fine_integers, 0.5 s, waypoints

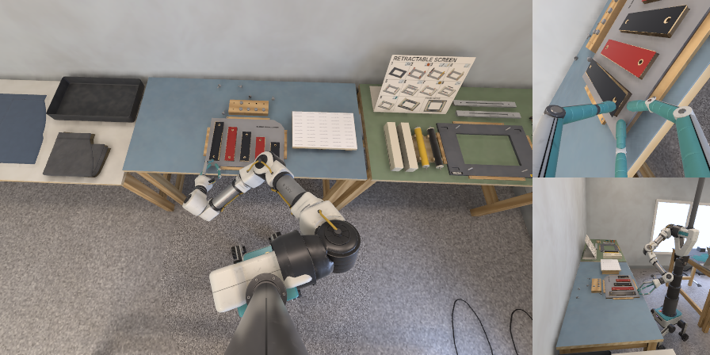R 589 96 38, 80 -34 -50, -49 12 -86, 22, tips 0 -16 199, 14 8 199, -17 9 200. Base. Camera 30 -19 1134, 34 -11 -93, -30 -95 0
58935,9639,3844,-13720,19069,-11581,2162,0,-1605,19938,1407,812,19937,-1689,944,19981,0,0,0

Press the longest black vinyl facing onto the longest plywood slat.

66263,6633,4595,-13724,19402,-10393,1955,0,-1634,19934,1453,847,19938,-1403,800,19981,-7,-15,0
